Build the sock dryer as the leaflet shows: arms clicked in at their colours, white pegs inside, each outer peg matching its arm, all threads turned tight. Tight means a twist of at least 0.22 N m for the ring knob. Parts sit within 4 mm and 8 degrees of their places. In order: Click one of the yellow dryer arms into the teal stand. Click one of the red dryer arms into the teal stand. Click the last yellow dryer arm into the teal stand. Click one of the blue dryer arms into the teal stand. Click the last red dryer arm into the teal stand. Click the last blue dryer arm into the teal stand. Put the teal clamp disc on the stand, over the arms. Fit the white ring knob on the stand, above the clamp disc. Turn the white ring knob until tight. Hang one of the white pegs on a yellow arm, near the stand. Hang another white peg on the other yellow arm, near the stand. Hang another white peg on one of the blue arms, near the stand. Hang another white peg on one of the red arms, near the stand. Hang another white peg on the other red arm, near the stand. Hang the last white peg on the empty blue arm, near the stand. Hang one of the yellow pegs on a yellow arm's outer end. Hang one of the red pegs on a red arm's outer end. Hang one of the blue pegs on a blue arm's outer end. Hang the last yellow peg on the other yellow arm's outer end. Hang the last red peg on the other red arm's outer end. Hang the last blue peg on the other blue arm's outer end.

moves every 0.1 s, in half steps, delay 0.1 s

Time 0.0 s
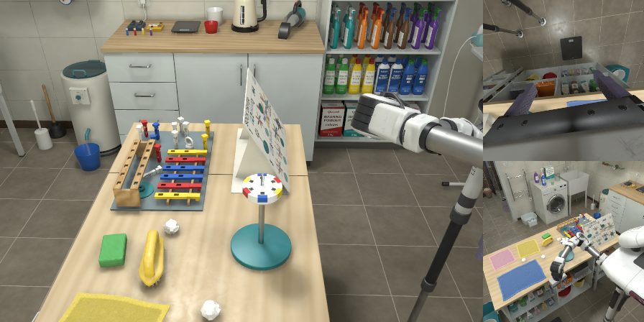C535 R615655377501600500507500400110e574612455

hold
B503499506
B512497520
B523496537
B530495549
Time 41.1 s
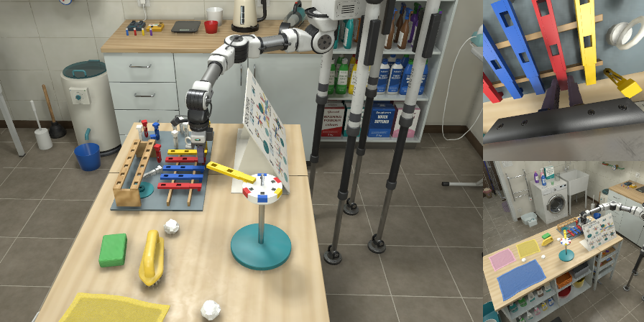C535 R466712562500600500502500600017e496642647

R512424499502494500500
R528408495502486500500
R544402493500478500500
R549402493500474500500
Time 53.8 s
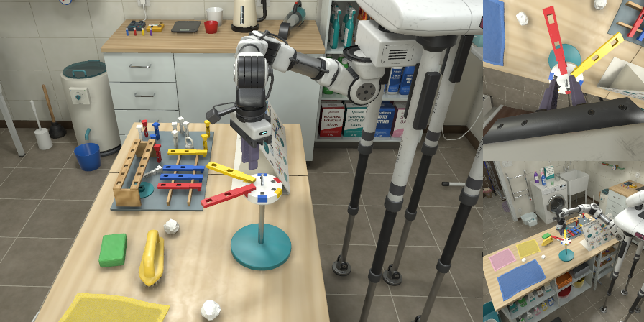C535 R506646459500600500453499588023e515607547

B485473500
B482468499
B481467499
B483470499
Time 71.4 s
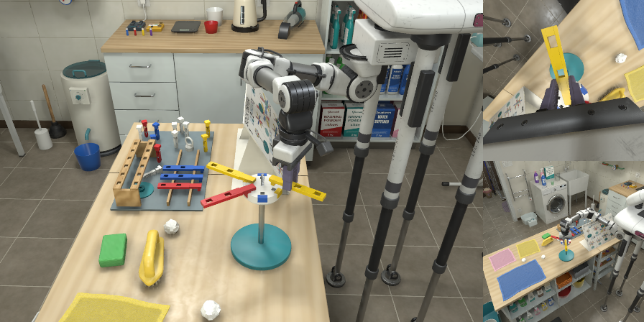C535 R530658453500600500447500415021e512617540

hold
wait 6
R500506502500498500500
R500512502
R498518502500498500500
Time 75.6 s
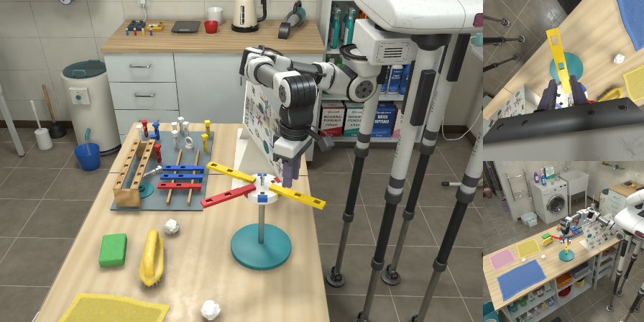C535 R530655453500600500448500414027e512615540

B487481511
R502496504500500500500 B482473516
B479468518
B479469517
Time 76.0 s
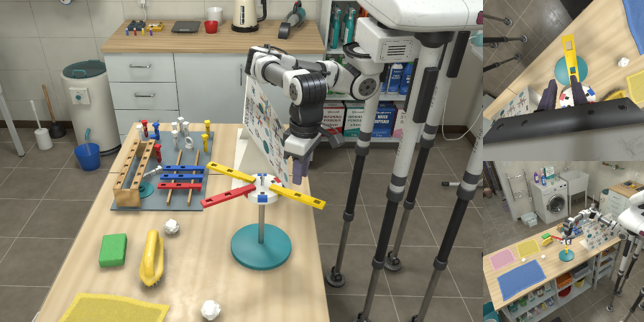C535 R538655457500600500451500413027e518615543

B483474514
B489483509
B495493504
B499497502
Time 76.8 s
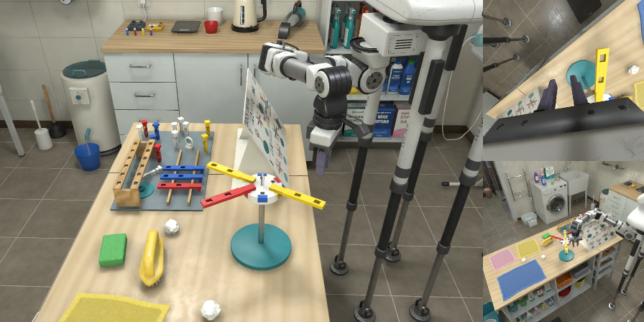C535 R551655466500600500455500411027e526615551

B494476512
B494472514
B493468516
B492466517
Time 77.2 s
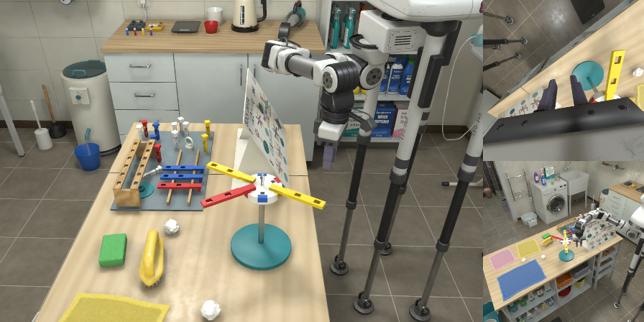C535 R557655472500600500459500409027e529615556

B492463518
B491461519
B491459521
B491458521
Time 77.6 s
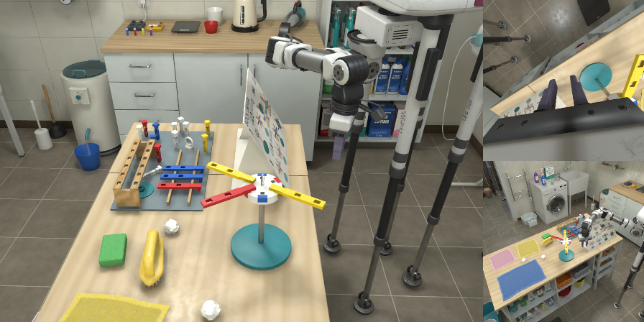C535 R564655482500600500464500407027e532615565

B491457522
B490456522
B490456522
B490457522
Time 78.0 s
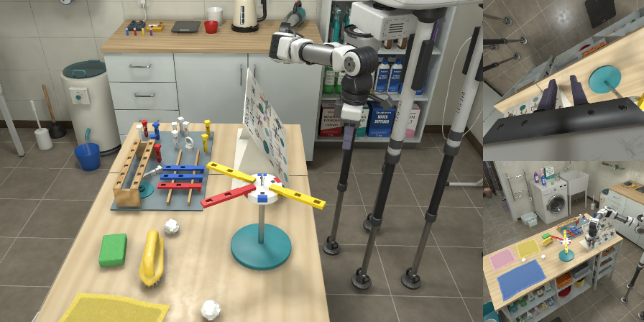C535 R573655495500600500470500405027e536615575

B491458521
B491459520
B491461520
B492463519
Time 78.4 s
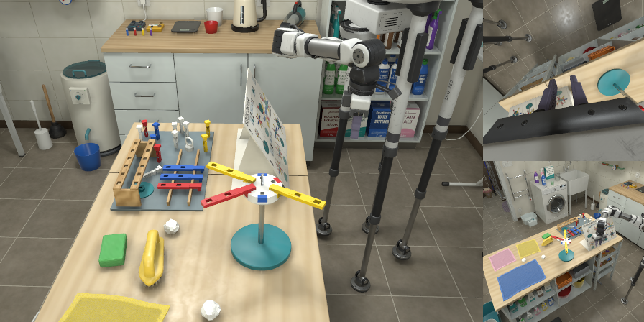C535 R581655509500600500476500403027e538615586

B492466517
B493469515
B494473514
B495476512
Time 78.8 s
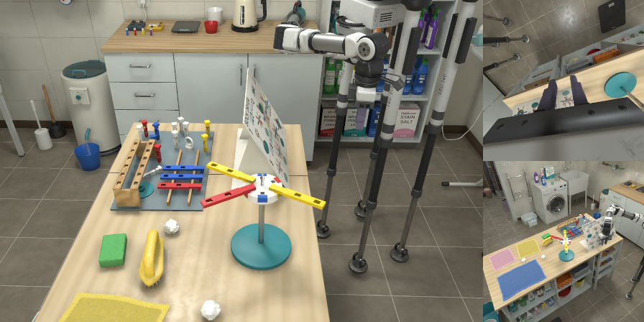C535 R587655520500600500481500402027e540615595

B495480510
B496485508
B497490505
B499494503
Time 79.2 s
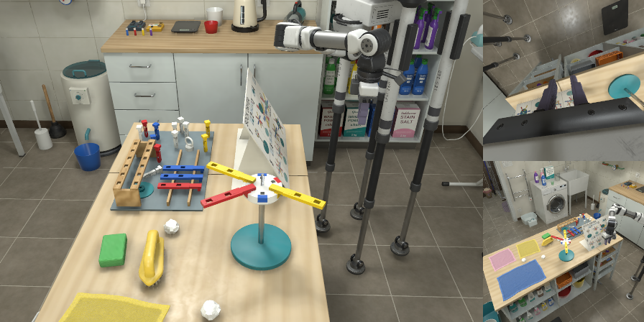C535 R590655527500600500484500401027e541615600

B500497502
B501495503
B503488505
B504480509
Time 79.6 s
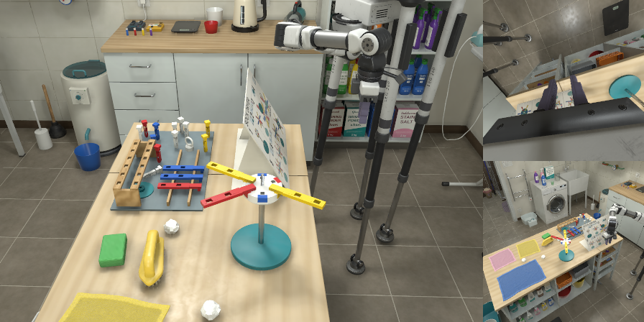C535 R590655528500600500485500401027e541615601

B506473513
B507468516
B509465518
B509462518
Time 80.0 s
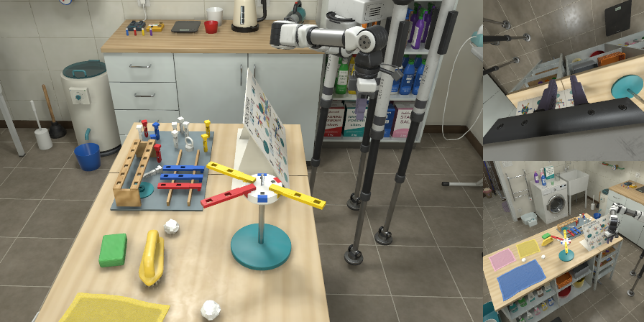C535 R589655534500600500489500401027e537615606

B510461519
B509462519
B509464518
B508467516
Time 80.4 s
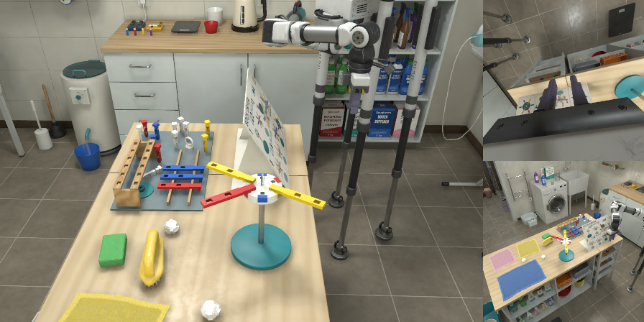C535 R587655543500600500494500400027e530615612

B507472514
B505478511
B503485507
B501493504
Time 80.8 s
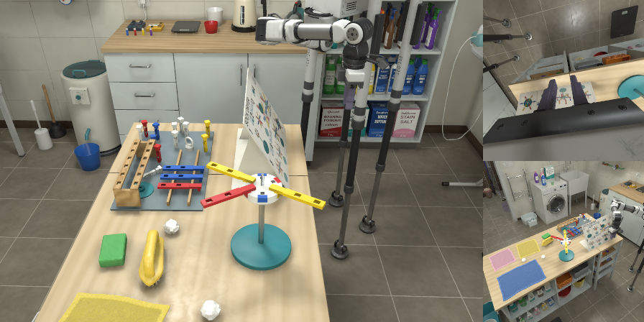C535 R584655550500600500499500400027e525615616

B502496503
B505490506
B509480510
B513472515
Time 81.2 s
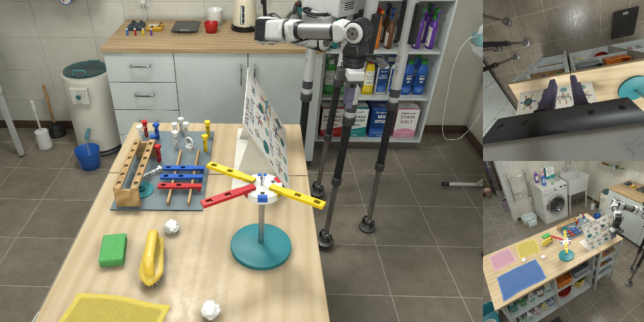C535 R585655551500600500500500400027e524615617

B515468517
B515468518
B514471516
B511478512
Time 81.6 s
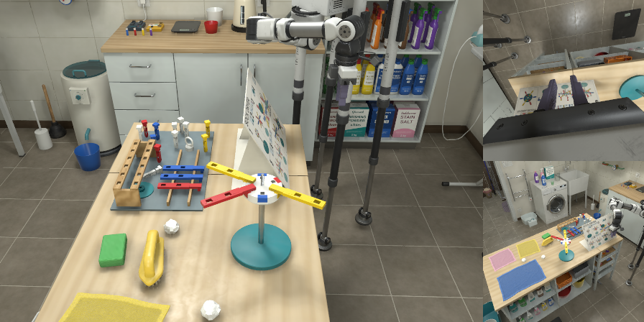C535 R580655557500600500505500400027e517615619

B506488507
hold
hold
hold
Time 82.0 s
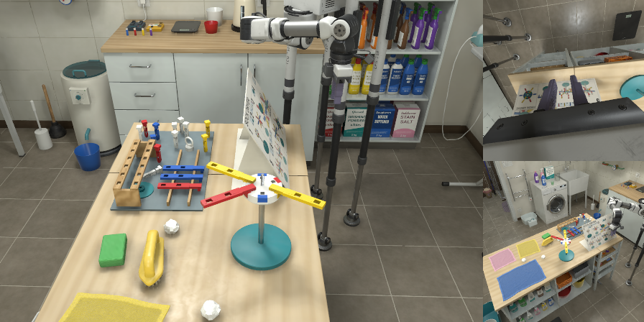C535 R577655559500600500507500400027e513615620

hold
hold
hold
hold
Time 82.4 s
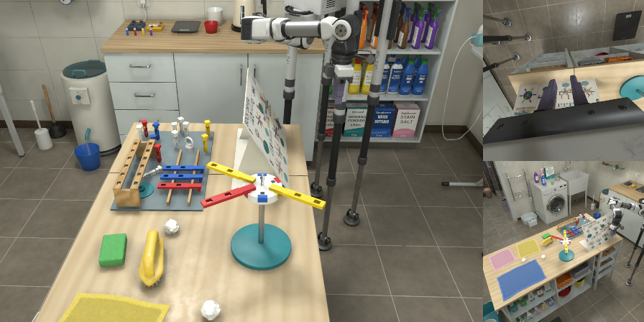C535 R578655559500600500507500400027e513615620

R500486500
R496470500500500500505
R484450500
R462440498
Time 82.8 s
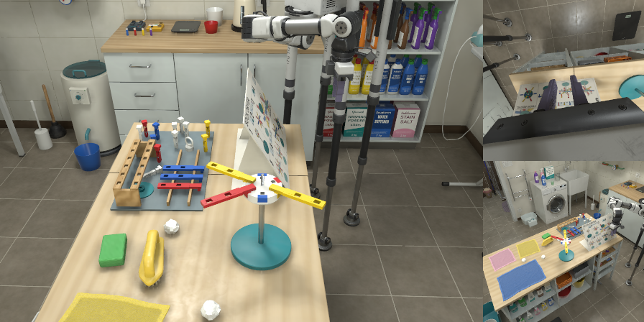C535 R577652559500600500507500400027e513614620

R429458494500502500500
R401484493
R388500492500502500500
R387502492500502500500
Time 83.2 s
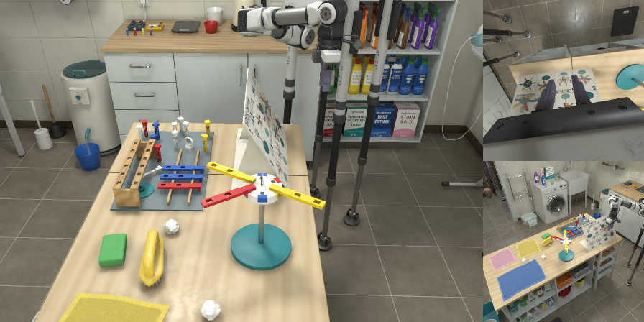C535 R563643558500600500506500400032e508611625

R387500492500504500500
R386500490
R388502490500502502500
R388506492502502502500
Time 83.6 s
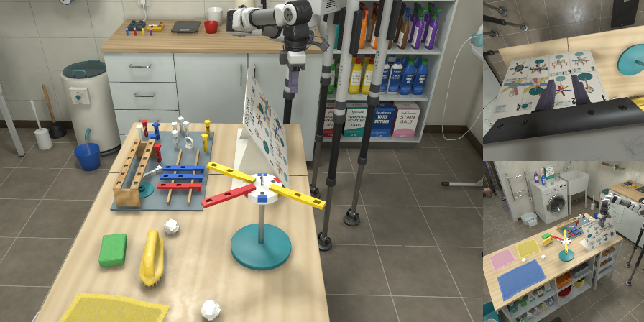C535 R538643556501600499504499400032e499613633

R388510492500504500500
R388514492500504500500
R390520492
R392526491500502502500
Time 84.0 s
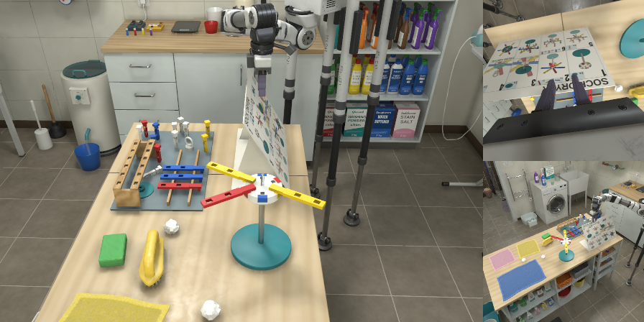C535 R514645554501600500502500400032e494615638

R394536491500504502500
R396544491
R403556492
R411566494500502500500
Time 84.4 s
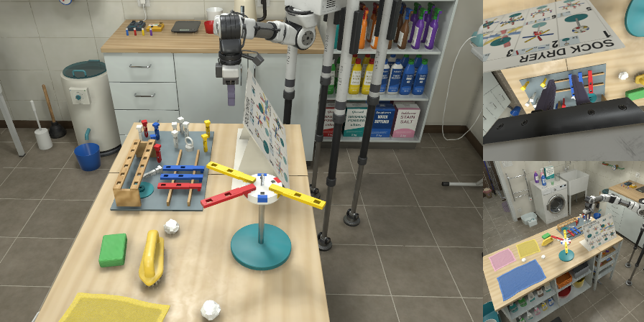C535 R494651552500600501500501400032e492619639

R421576492498504500500
R429584494
R441590494500502502500
R455594495
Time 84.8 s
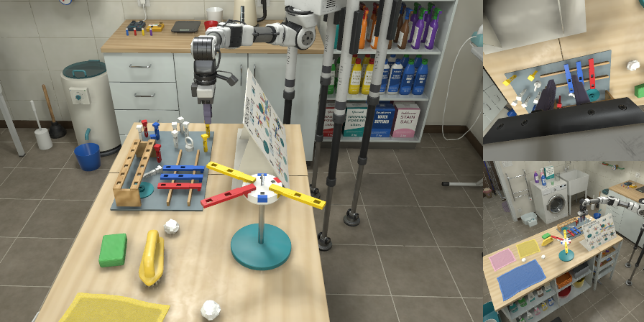C535 R473669550501600500499500400032e491627638

R472596497
R484596498
R492594499
R498586500
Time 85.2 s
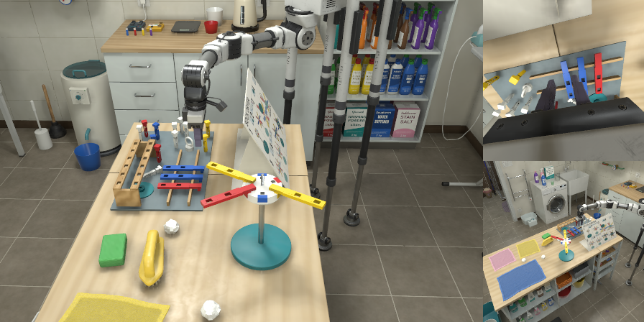C535 R466690550500600501498501400032e490637636

R500562500
R500538500
R500518500
hold
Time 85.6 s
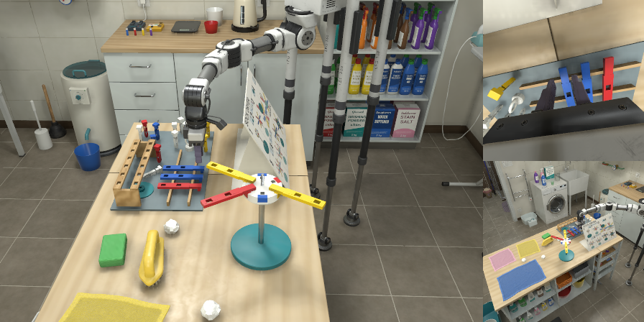C535 R466703550500600501498501400032e490644637

hold
hold
R500510500
R500520498
R500528498
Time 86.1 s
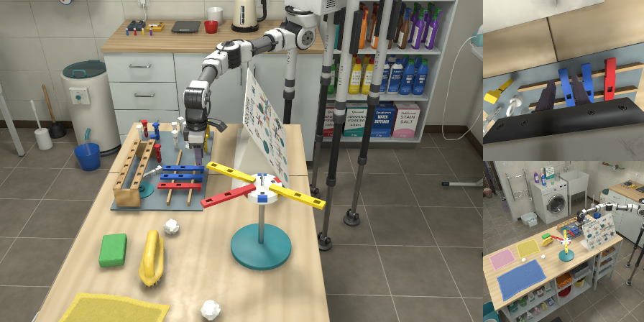C535 R466706550500600500498500400032e489645637

R500532500
R500530500
R500522500
R500512500
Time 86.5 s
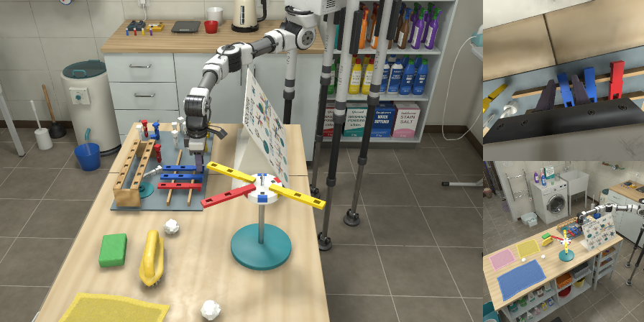C535 R466712550500600500498500400032e490648636

hold
R500500500
R500500500500502500468
hold
hold
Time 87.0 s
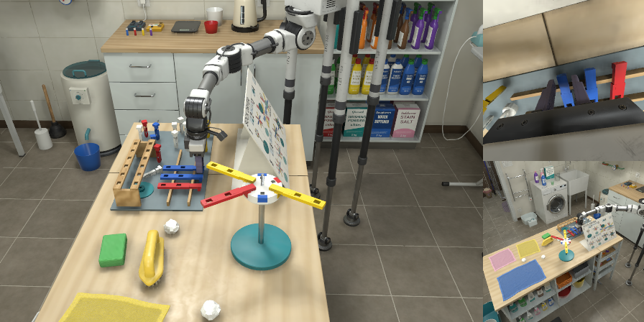C535 R466713550500600500497500400029e490649636

hold
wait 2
R500498500
R500486500
R500468500
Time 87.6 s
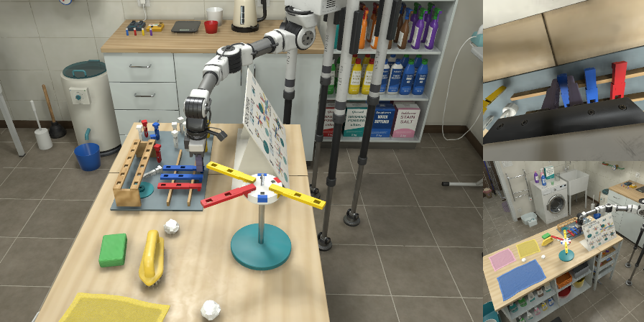C535 R466713550500600500497500400017e490649636

R500442500
R502416502
R510398503500504500500
R521392504500508500500
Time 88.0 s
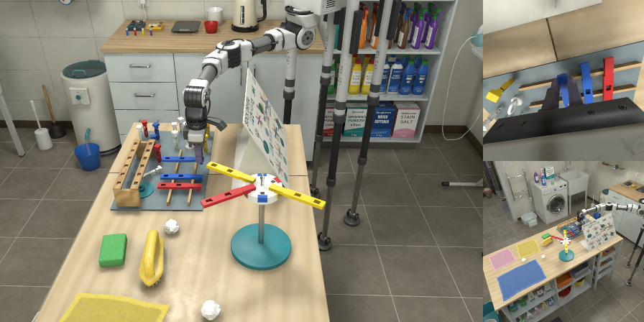C535 R466701550500600500497500400017e489643637

R533392505500516500500
R541394506500522500500e501456506
R547396509500524500500
R549398509500524500500
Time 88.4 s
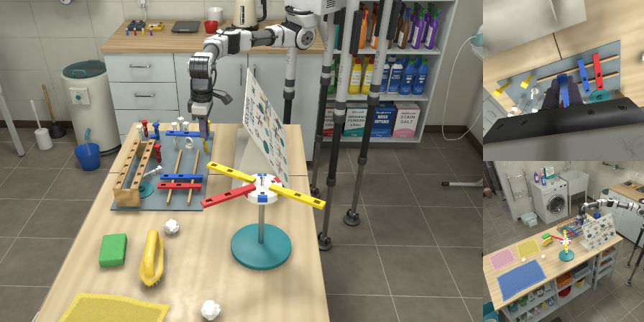C535 R472678551499600500486500401017e489632639

R553400510500526498500
R559404510502526498500
R566412511502526500500
R578420512500528500500
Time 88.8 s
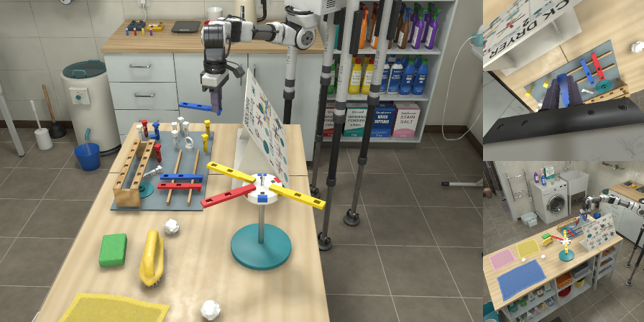C535 R484656553500600500467500406017e491621640

R588432515500528500500
R596442518500528500500
R602458517500528498500
R607472519500528498500
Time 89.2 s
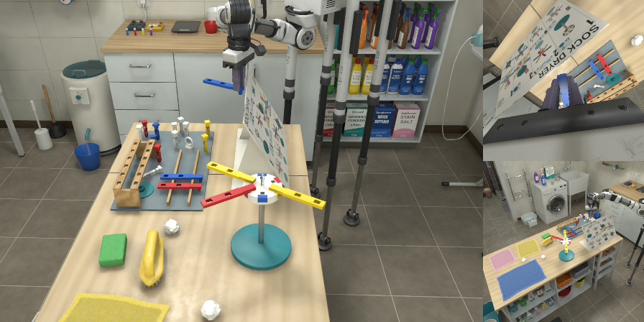C535 R502640556499600500448500415017e493612641

R611484518500528500500
R613494518500526500500
R613498518500524498500
R611500518500524498500
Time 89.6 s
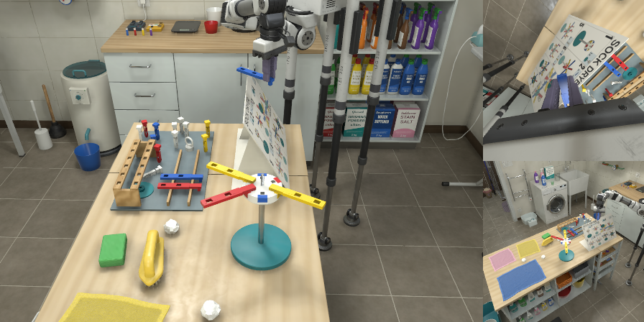C535 R526636560499600500432499427017e496608640

R605500519502524498500
R592500516500520498500
R568502511500514498500
R539502508500510500500
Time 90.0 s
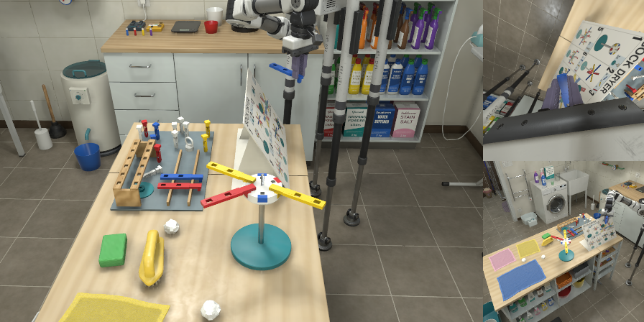C535 R549636565500600500420500440017e501605636

R516502502
hold
R500500500
hold
hold
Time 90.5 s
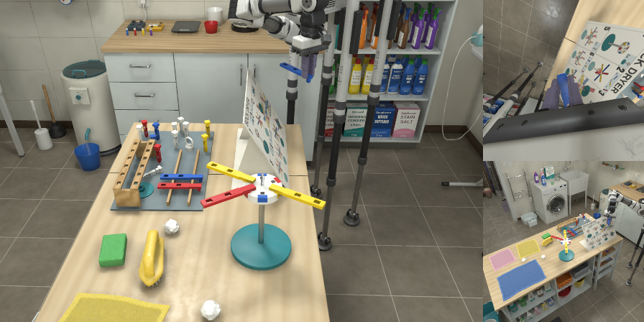C535 R554637566500600500418500443017e502604635

B499503498
B497509496
B496515493
B494520490
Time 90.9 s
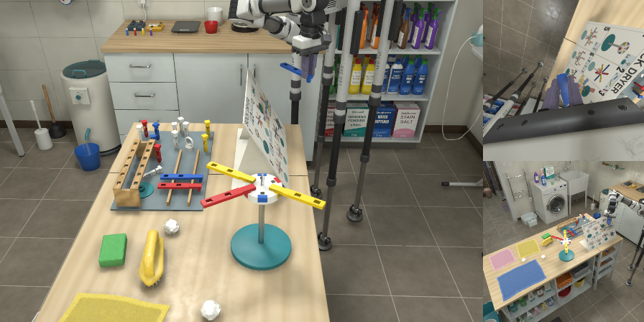C535 R554636565500600500417500444017e503604635

B493525486
B491530484
B490534482
B490537481
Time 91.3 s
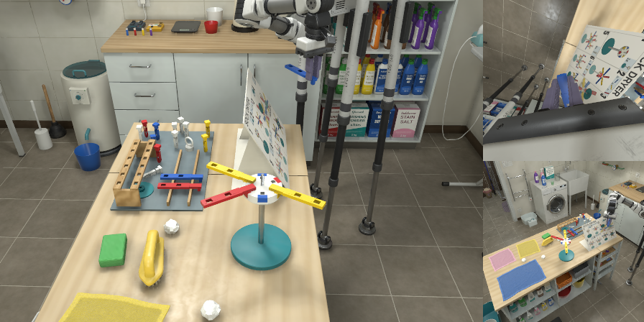C535 R557636561500600500415500447017e509604633

B489539480
B489541479
B488542478
B488542478
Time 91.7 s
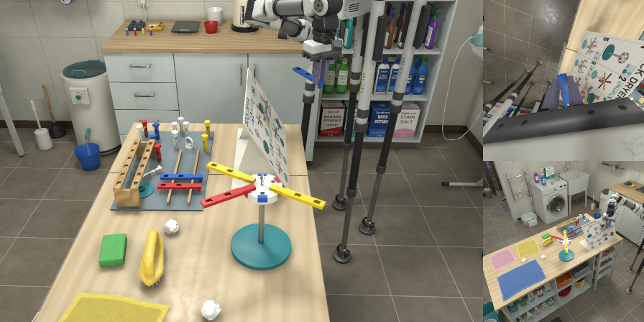C535 R562636553500600500412500453017e517604629

B488541478
B489539479
B490536481
B491533483
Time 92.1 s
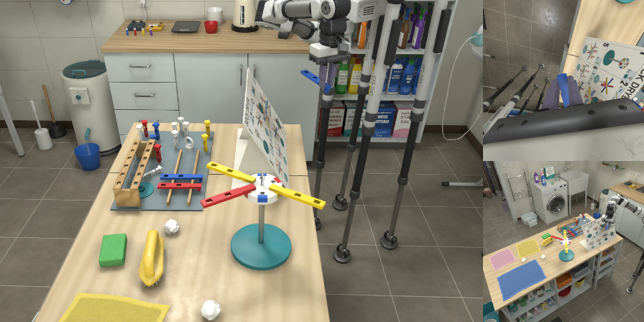C535 R565636546500600500409500459017e526604624

B492529485
B493524487
B494519490
B496514493
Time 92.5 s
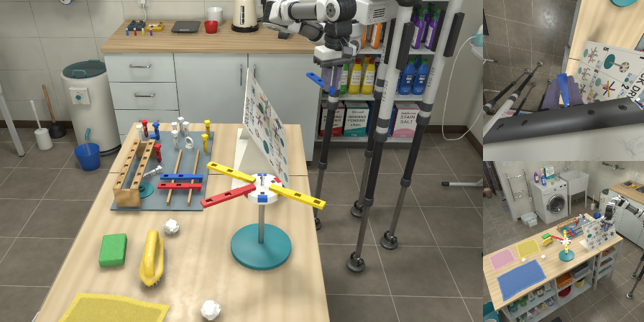C535 R568637541500600500407500463017e532604620

B498508496
hold
B501503498
B502507496
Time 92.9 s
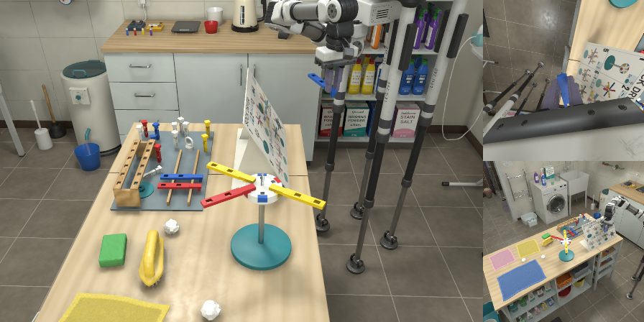C535 R568637539500600500407500464017e534604619

B503513494
B504517492
B505521489
B505525487
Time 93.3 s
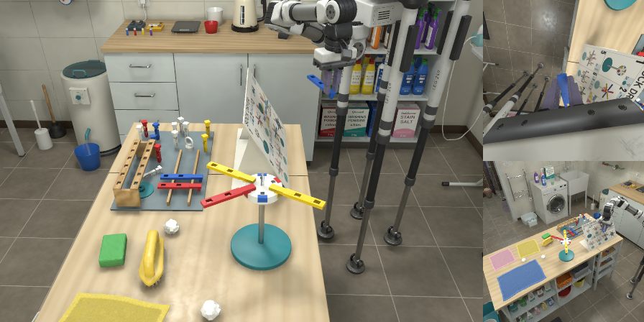C535 R566636535500600500406500466017e534604616

B506529485
B508532484
B509535482
B509537481
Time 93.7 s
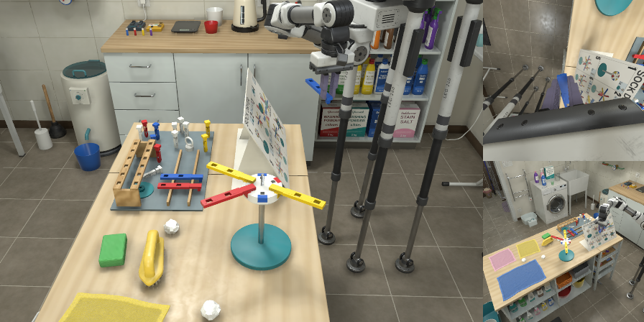C535 R563636528500600500405500470017e534604610

B510539480
B510541479
B510542478
B511543478
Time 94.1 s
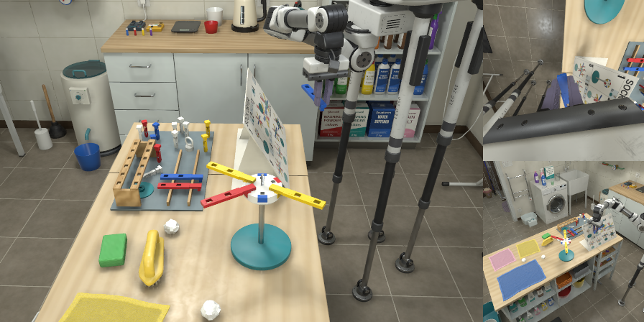C535 R556636516500600500403500476017e533604600

B511543478
B511543478
B510543478
B510542479
